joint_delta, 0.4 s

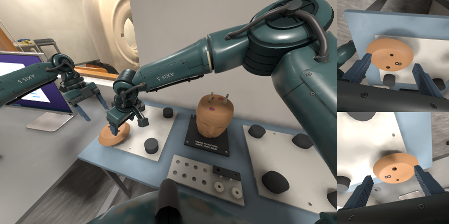R joints 117 -7 -114 86 -69 45 24, 423 178 133, 18 36 -92, -89 46 0, 80. L joints 89 55 -83 76 -72 98 -94, 496 319 135, -16 -31 -94, 88 -47 0, 80. Torso joints 330. Base. Head 0 40. Camera 115 0 459, 76 0 -65, 0 -100 0

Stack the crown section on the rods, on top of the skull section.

R467470461484471457521500 L467505476493490451471500 T502 B500500500
